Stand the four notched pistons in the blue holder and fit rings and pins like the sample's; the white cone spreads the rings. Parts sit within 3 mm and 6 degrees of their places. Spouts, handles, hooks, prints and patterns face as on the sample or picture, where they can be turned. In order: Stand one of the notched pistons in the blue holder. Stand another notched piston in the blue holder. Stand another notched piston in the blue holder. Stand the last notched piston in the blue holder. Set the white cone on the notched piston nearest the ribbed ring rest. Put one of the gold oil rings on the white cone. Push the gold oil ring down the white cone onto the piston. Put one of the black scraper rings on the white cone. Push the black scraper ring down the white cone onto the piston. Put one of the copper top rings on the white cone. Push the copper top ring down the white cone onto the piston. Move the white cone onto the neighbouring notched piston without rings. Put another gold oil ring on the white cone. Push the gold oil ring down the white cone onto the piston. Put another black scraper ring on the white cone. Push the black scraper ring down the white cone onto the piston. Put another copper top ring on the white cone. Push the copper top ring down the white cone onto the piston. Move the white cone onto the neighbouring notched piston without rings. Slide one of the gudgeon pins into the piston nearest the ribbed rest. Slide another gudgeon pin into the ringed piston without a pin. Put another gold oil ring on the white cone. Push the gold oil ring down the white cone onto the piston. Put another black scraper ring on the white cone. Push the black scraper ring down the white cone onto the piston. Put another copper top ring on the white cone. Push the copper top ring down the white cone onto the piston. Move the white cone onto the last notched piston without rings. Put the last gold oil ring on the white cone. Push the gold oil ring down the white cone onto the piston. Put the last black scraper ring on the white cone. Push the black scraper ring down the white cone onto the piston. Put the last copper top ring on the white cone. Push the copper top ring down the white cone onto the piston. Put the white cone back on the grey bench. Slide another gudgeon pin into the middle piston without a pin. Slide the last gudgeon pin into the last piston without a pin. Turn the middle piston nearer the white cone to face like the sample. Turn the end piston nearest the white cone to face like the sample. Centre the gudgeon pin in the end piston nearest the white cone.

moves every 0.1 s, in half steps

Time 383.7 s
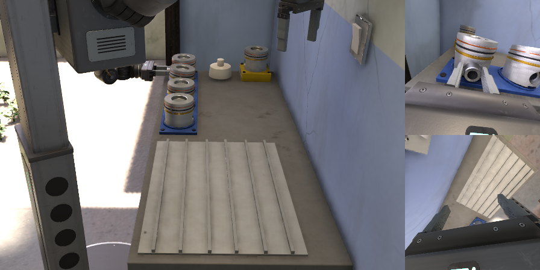C528 R556577503500600500429500430110e530499447 L472668705600500499499501400040e388616671

L488500501
L480500500
L480500500
R500500498 L483500498
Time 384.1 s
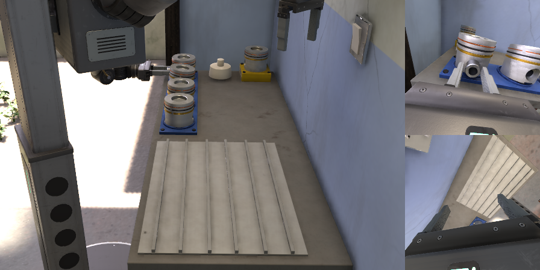C528 R556577503500600500429500430110e531498448 L469668705600500500500501400040e385615671

R499500496
hold
hold
L500500500500500500477
hold
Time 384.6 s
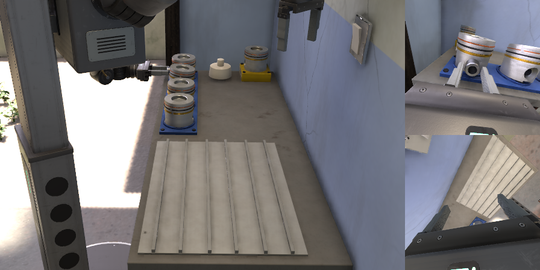C528 R556577503500600500429500430110e531499448 L468668705600500500500501400040e385615671

R498500500
hold
L504500499
L512500499
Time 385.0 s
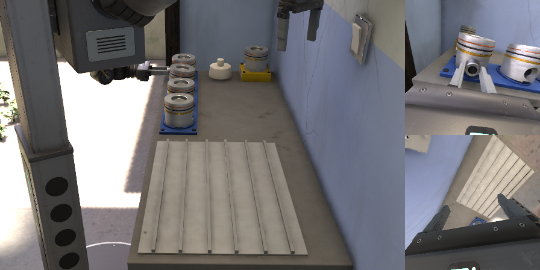C528 R556577503500600500429500430110e531499448 L468668705600500500500501400033e385615671

L520500500
L527500500
L535500501
R508504498 L541500499
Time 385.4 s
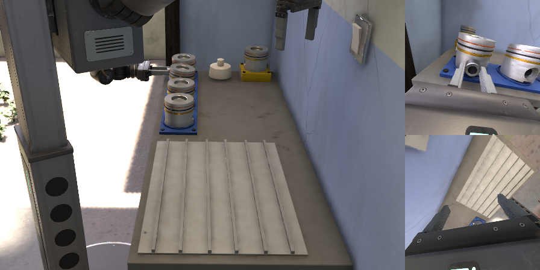C528 R555577503501600500429500430110e531499448 L469668705600500500500501400033e386615671

R508504498 L539500500498500500500
L531500499
hold
hold
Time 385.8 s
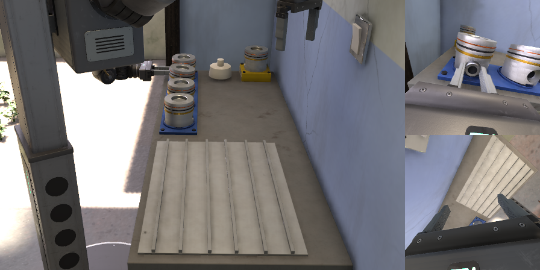C528 R555577503500600500429500430110e531499447 L471668705600501500500501400033e387615671

hold
L529500500
R509504502 L531500499
L529500500
hold
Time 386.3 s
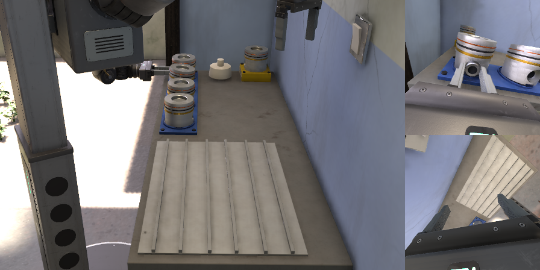C528 R555577503501600500429500430110e531499448 L471668705600501499499501400033e387615671

hold
L533500501
L537500500
hold
hold
